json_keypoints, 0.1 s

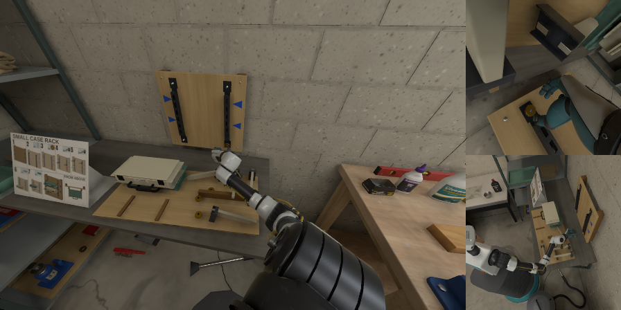R 545 -616 122, 45 -89 -9, 74 43 -52, 44, tips 15 18 125, 24 76 126, 6 76 125, -10 40 66, -21 39 59. Base. Head -51 36. Camera 58 -75 632, 49 -63 -60, -78 -63 2
{"arm": {"points": [491.2, -509.4, 132.8, 522.0, -629.5, 138.0, 569.0, -602.1, 105.1], "thumb": [15.0, 17.7, 124.5], "index": [23.8, 76.2, 125.5], "middle": [6.0, 76.4, 125.4], "ring": [-9.9, 40.1, 65.7], "little": [-21.3, 38.7, 59.1]}, "base": [0.0, 0.0, 0.000], "head": [-0.895, 0.620]}

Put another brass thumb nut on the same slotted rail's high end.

{"arm": {"points": [487.6, -468.1, 159.0, 510.6, -587.8, 134.8, 559.1, -555.8, 107.7], "thumb": [15.4, 17.2, 124.4], "index": [23.8, 76.5, 125.5], "middle": [6.0, 76.6, 125.3], "ring": [-9.9, 40.2, 65.4], "little": [-21.0, 38.7, 59.2]}, "base": [0.0, 0.1, 0.000], "head": [-0.894, 0.620]}
